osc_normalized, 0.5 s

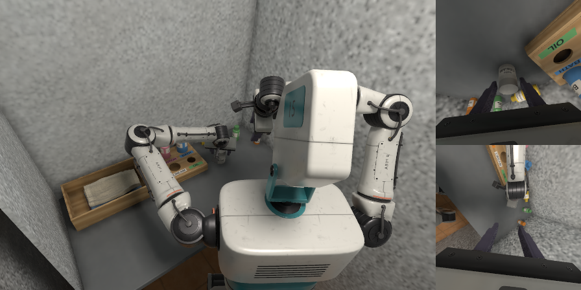R 381 30 1136, 50 -2 -87, 86 -3 50, 57. L 566 125 856, 53 -7 -84, 13 99 0, 64. Base. Camera -302 205 1666, 75 -6 -66, -4 -100 4

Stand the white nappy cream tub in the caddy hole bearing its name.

[0.000, 0.000, 0.000, 0.000, 0.000, 0.000, 0.12, 0.000, 0.000, 0.000, 0.000, 0.000, 0.000, 0.12, 0.000, 0.000, 0.000]
